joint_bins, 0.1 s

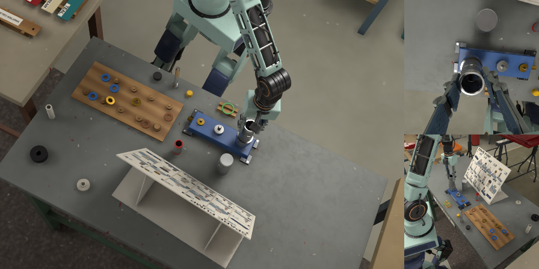R joints -26 31 38 104 -23 54 -142, 296 393 160, 0 -1 -100, 60 -80 1, 40. Torso joints 354. Base. Camera 978 559 1495, -38 -18 -91, -64 75 12

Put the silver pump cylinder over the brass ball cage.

127 129 127 129 127 126 129 59 128 128 128 128
